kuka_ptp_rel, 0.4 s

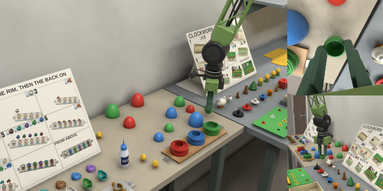R joints 12 31 131 0 18 -12, 632 -121 40, 0 0 -100, 0 -100 0, 32. Torso joints 555. Base. Camera 636 1064 699, 19 -86 -47, -97 -22 1

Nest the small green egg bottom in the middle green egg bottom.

PTP_REL {A1 -4.66, A2 -3.74, A3 0.49, A4 -0.04, A5 3.24, A6 4.71}
GRIP(26.8)
